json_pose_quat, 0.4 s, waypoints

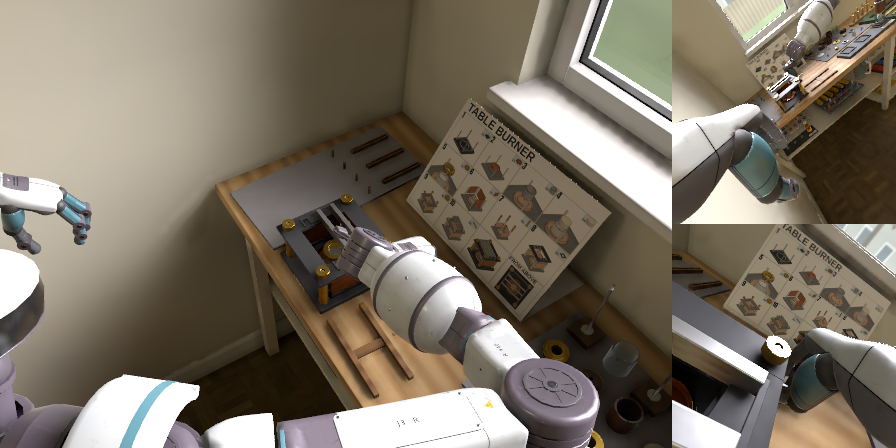R 680 -489 33, 10 -11 -99, 64 -76 15, 4, tips 21 46 153, 35 69 155, 9 71 154. L 501 177 255, 1 0 -100, -50 86 -1, 58, tips 21 -19 153, 30 -97 154, 6 -97 155. Base. Camera -123 -447 1100, 66 10 -75, 15 -99 0
{"right": {"position": [0.680, -0.489, 0.033], "rotation": [0.069, 0.937, 0.341, 0.029], "gripper": 0.004, "thumb": [0.021, 0.046, 0.153], "index": [0.035, 0.069, 0.155], "middle": [0.009, 0.071, 0.154]}, "left": {"position": [0.501, 0.177, 0.255], "rotation": [0.004, -0.261, 0.965, -0.003], "gripper": 0.058, "thumb": [0.021, -0.019, 0.153], "index": [0.030, -0.097, 0.154], "middle": [0.006, -0.097, 0.155]}, "base": [0.000, 0.000, 0.000]}

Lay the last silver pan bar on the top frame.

{"right": {"position": [0.679, -0.466, 0.157], "gripper": 0.000, "thumb": [0.025, 0.076, 0.140], "index": [0.031, 0.054, 0.148], "middle": [0.008, 0.057, 0.147]}, "left": {"position": [0.500, 0.178, 0.255], "thumb": [0.022, -0.019, 0.153], "index": [0.030, -0.098, 0.155], "middle": [0.006, -0.097, 0.154]}}
